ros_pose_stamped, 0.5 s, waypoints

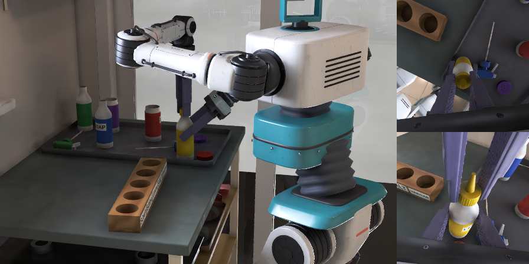R 441 66 91, 47 61 -64, 79 -61 0, 52. L 439 62 166, -1 0 -100, 93 -36 -1, 31. Base. Camera -858 1357 701, 66 -69 -31, -72 -69 0
right_pose: {position: {x: 0.4415, y: 0.0656, z: 0.0906}, orientation: {x: -0.811, y: -0.401, z: -0.382, w: 0.187}}
right_gripper: {position: 0.0518}
left_pose: {position: {x: 0.4386, y: 0.0625, z: 0.1656}, orientation: {x: -0.824, y: -0.566, z: 0.001, w: 0.004}}
left_gripper: {position: 0.0310}
base: {forward: 0.0000, left: 0.0000, turn_left: 0.000}

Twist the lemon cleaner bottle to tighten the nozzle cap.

right_pose: {position: {x: 0.4402, y: 0.0666, z: 0.0904}, orientation: {x: -0.811, y: -0.402, z: -0.381, w: 0.189}}
right_gripper: {position: 0.0407}
left_pose: {position: {x: 0.4388, y: 0.0620, z: 0.1643}, orientation: {x: -0.995, y: -0.095, z: 0.000, w: 0.004}}
left_gripper: {position: 0.0184}
base: {forward: -0.0001, left: 0.0000, turn_left: 0.000}
